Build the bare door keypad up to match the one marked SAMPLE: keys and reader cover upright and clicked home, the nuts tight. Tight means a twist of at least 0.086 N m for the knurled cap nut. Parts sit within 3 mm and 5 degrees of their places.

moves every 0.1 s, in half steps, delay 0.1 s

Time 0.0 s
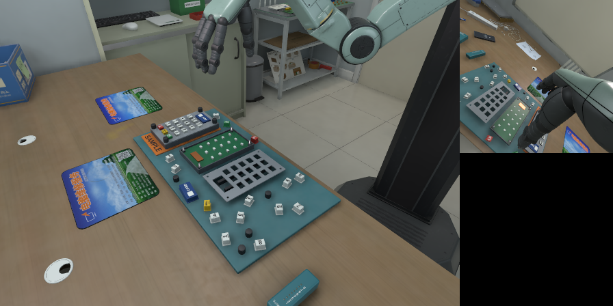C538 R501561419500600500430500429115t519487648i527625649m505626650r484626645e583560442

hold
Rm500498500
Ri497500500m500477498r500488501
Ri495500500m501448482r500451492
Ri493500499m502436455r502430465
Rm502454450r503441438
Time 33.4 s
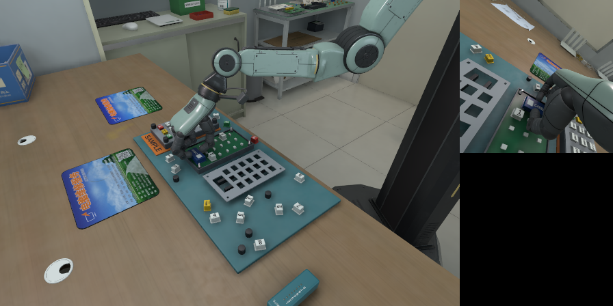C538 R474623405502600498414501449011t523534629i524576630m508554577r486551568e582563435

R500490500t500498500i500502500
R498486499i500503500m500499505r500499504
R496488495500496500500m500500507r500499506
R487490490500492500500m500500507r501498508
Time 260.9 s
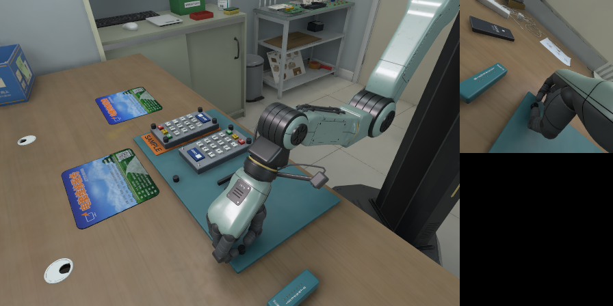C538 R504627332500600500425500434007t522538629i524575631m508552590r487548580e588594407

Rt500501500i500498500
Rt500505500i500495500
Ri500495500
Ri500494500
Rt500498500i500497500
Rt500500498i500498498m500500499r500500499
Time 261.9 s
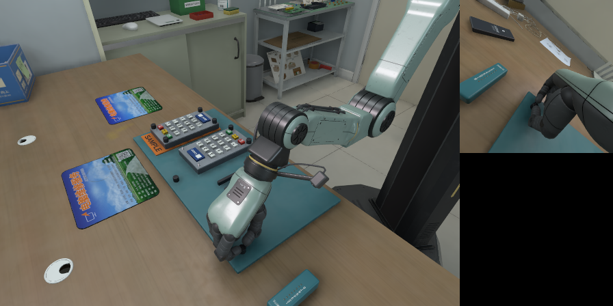C538 R504626332500600500425500434001t523541628i525569630m508552587r487549577e588594407

R493458515500490500500m500500496r500500497
R482468536500476500500i501496499m500500496r500500497
R472480556500460500500m500500496r500501497
R466492573500448500500m500500496r500501497
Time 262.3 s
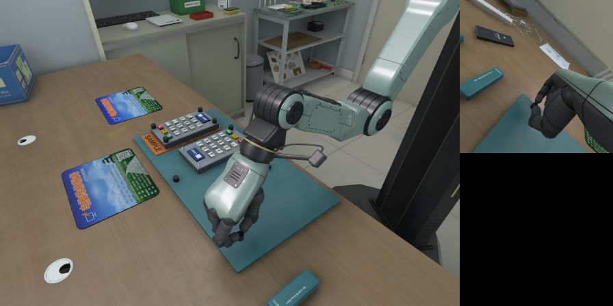C538 R502618336500600500431500427000t522541628i524569631m508552582r487549573e584593408

R462498580501444498500
R459500585501442498500m500501498r500501497
R458500587500438500500
R458500590499438497500
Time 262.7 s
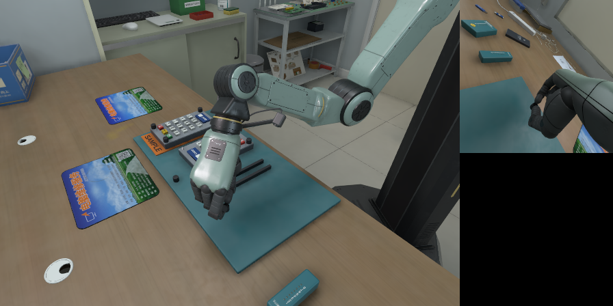C538 R494617353499600500467500406000t522541628i525569631m508553578r487550570e574589416

R457500591499438497500
R459500588501440498500
R462500580501444498500
R466500570500448500500
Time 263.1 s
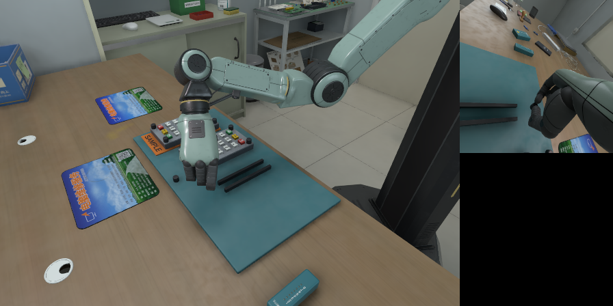C538 R486617373500600500513500401001t522541628i525569631m508553577r487550568e558578423

R469500565502454501500
R474500557503462499500
R479500546503468499500
R486500529502478501500
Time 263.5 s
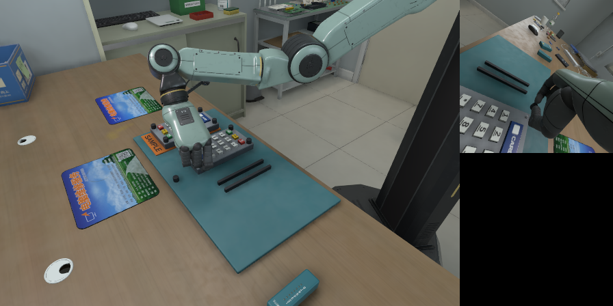C538 R479617388500600499547499412001t522541628i525569631m508553577r487550568e545563426

R494502513
R500502504500498500500
R500502500
R498502499502500501500
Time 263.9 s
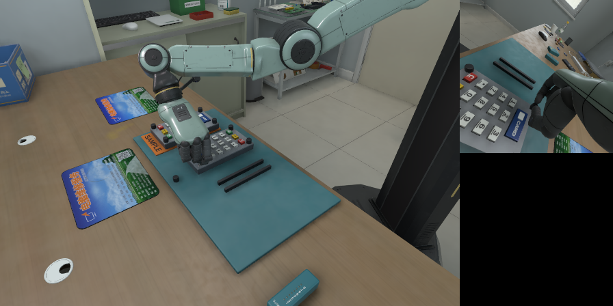C538 R477618392500600499556499417001t522541628i525569631m508553577r487550568e541556427

hold
hold
hold
R501498498
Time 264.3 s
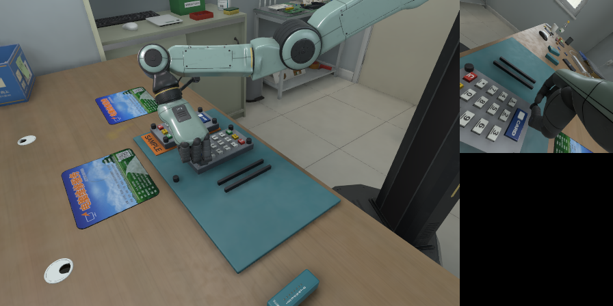C538 R477618392500600500556500417001t522541628i525569631m508553577r487550568e541556427

R503498495
R502500497
R501504498
R500506500
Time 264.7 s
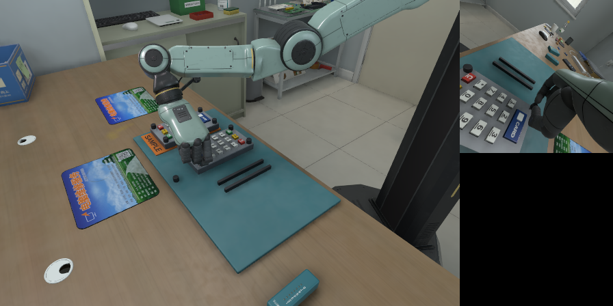C538 R477618391500600500556500417001t522541628i525569631m508553577r487550568e541557427

R500508500
R500510500
R500510500
hold
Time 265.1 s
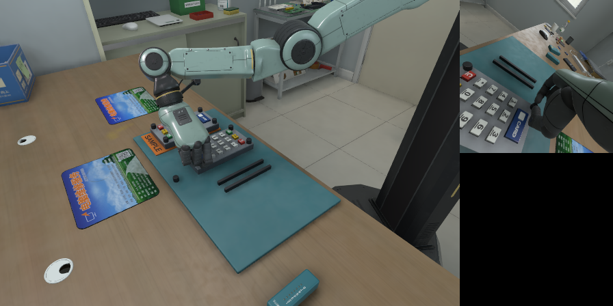C538 R477620391500600500556500417001t522541628i525569631m508553577r487550568e541556427

R500502500t501504499i500497498r500501500
Ri500498499r500501501
Rt501503499i500499499m500500502r500500502
Rm500500503r500499503
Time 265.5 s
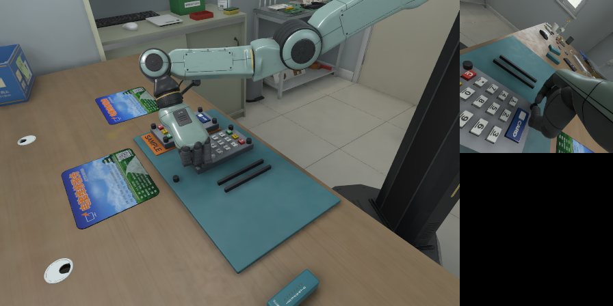C538 R477620391500600500556500417001t522541629i524568631m508553577r487551569e541556427

R502502501500504500500t501504499i500498499
R501502503502510501500t502504498i501497498r500500501
R501502503500528500500i501497499m500500499r500500499
R500502504498546499500t502504498
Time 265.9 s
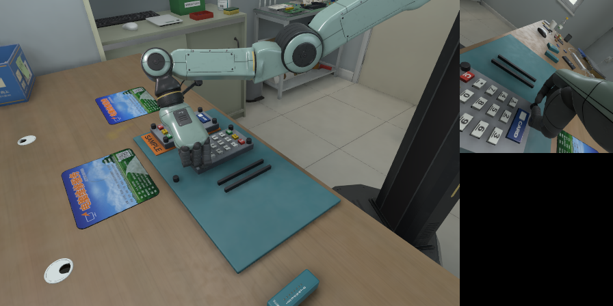C538 R477620391499600501551501414001t522541629i525569630m508553580r487550571e542558427

R500502504498556499500t501505498i500496498m500500498r500501498
R501504506498560499500t501506498i500495498m500500498r500501498
R502504504500566500500t502507497i501494497m500501498r500501498
R501504503500572500500m500501498
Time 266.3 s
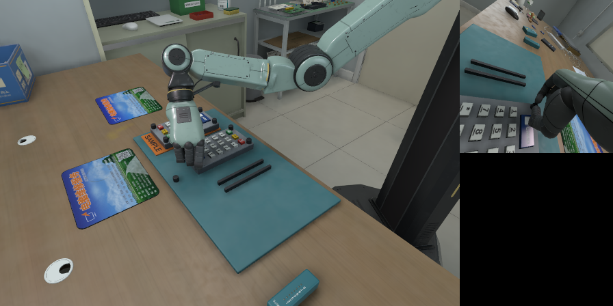C538 R477620392500600500510500400001t522542629i524569631m508553578r487551569e552573431

R502504504500576500500
R502504504500578500500r500500499
R502504504500578500500
R503504502500576500500
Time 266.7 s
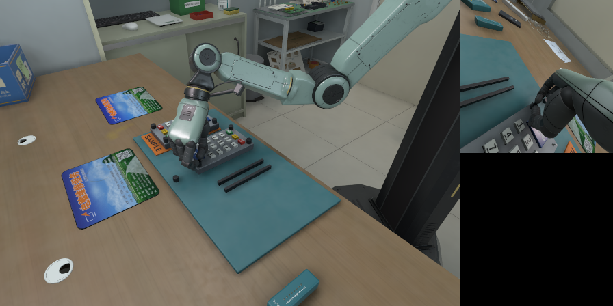C538 R477620393500600500453500412001t522542629i525569631m508554576r487551568e566587432

R503504502500574500500
R503504502502572501500
R503504499502570501500
R503504499502570501500
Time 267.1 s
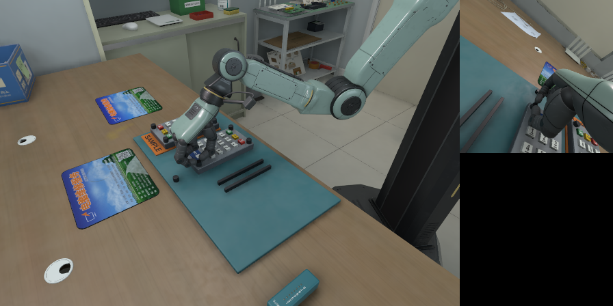C538 R477620393500600500413500450001t523542629i525569630m508554576r487551567e578594430

R503504499502570501500
R503504499502568501500
R503504499500570500500
R502504497500572500500
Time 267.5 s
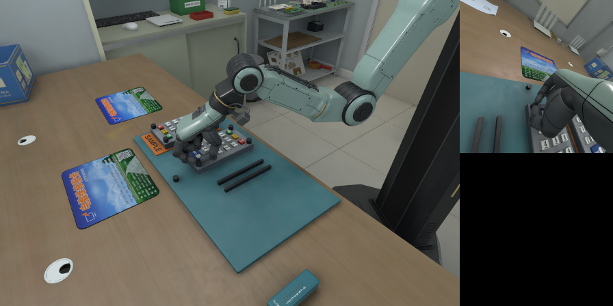C538 R478620394500600499400500501001t523542629i525569630m508554576r487551567e583597425

R502504497503574499500
R502504497503574499500
R500504496501576498500
R499504497501578498500
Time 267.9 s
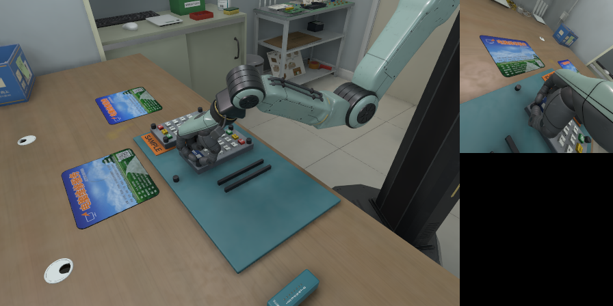C538 R478620394500600499416500554001t522541628i525569630m508554576r487551567e580594417

R499504497503578499500
R500502496503578499500
R498502496501572498500
R498502496501558498500
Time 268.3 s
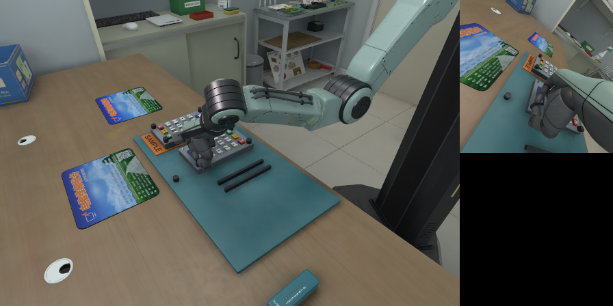C538 R479621393499600500460500592001t522541628i525569630m508554576r487551567e571584408

R497502498501538498500
R497502498501516498500
hold
hold
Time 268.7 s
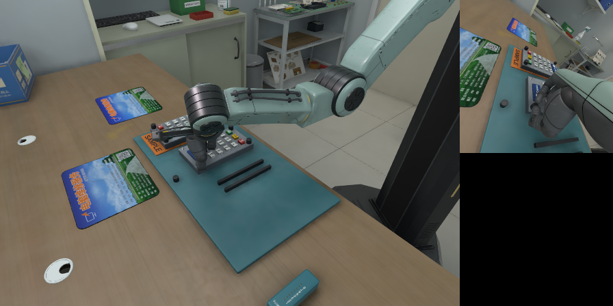C538 R479620393500600500483500598001t522541628i525569630m508554576r487551567e563576404

R498502499500496500500t501504499i500497499
R497502501500486500500t499500500i500499500
R496502500500462500500t500499500i500501500
R497504501500440500500
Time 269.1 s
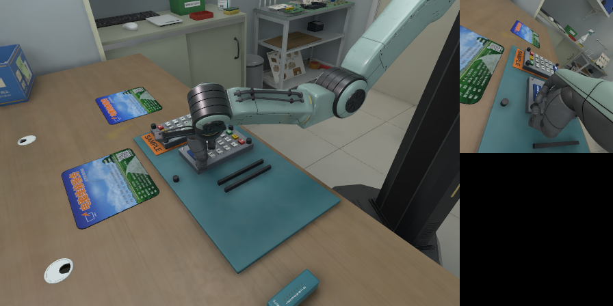C538 R479620393500600500474500597001t522541629i524569631m508554576r487551567e565578405

R499502502500430500500t500498500i500502500
R499500502500426500500t500498500i500502500
R499500502500424500500t500498500
R499500502500424500500t501500500i499502500m500499506r500498505
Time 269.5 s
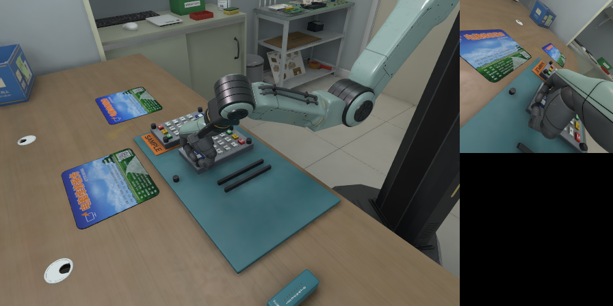C538 R478621393501600500428501570004t522539629i524571631m508554576r487551567e575588411

R497500501499428502500m500500507r500497508
R497500501499430502500t500501500m500500507r500497508
R499500502499430502500m500500507r500499507
R499500502499430502500m500500503
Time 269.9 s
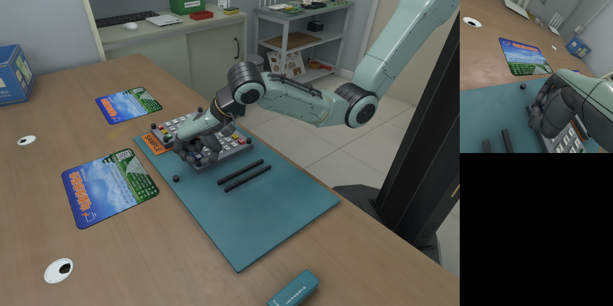C538 R478621393501600501402501522005t522540629i524573631m508554584r487548576e582595420

R497498501497434501500m500500503r500501503
R497498501497434501500m500500502
R496498502499434502500r500500501
R497500501500434500500m500499502
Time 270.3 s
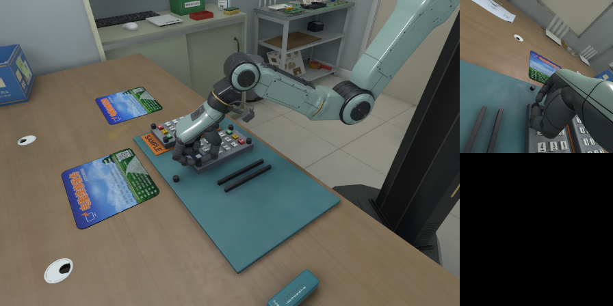C538 R478621393500600501404500471004t522540629i524573631m508553588r487549579e582596426

R497500501498434499500
R497498501498434499500
R498498499498430499500
R498498499498428499500
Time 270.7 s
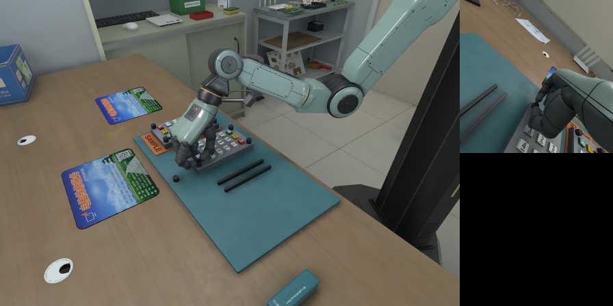C538 R478621393500600501431501428004t522540629i524573631m508553589r487548580e576593430

R497498501498428499500
R497498498498428499500
R498498499498426499500
R498498499500426500500
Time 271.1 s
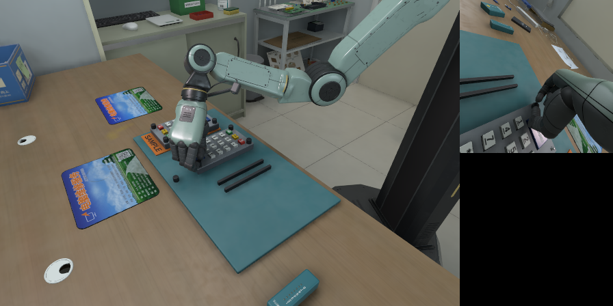C538 R477621392500600500479500402004t522540629i524573631m508552589r487548580e563585432

R498498499500432500500
R501498498500436500500
R501498498503438499500
R501498498504442500500
